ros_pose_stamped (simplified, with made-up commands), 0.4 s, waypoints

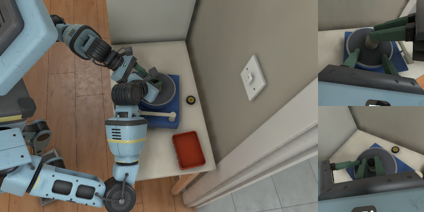R 618 -156 138, 73 30 -61, 38 -92 1, 21. L 587 -117 98, 55 -64 -54, -76 -65 -1, 65. Base. Camera 301 -576 984, 29 35 -89, 86 -50 9
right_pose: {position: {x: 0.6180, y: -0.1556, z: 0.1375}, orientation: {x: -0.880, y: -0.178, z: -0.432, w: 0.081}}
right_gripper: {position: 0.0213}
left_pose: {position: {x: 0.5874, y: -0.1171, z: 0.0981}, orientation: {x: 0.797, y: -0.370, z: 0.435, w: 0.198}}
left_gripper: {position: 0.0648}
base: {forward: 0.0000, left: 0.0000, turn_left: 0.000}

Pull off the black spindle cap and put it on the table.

right_pose: {position: {x: 0.6170, y: -0.1567, z: 0.1544}, orientation: {x: -0.881, y: -0.178, z: -0.430, w: 0.083}}
right_gripper: {position: 0.0000}
left_pose: {position: {x: 0.5888, y: -0.1163, z: 0.0805}, orientation: {x: 0.807, y: -0.372, z: 0.417, w: 0.190}}
base: {forward: 0.0000, left: -0.0001, turn_left: 0.000}
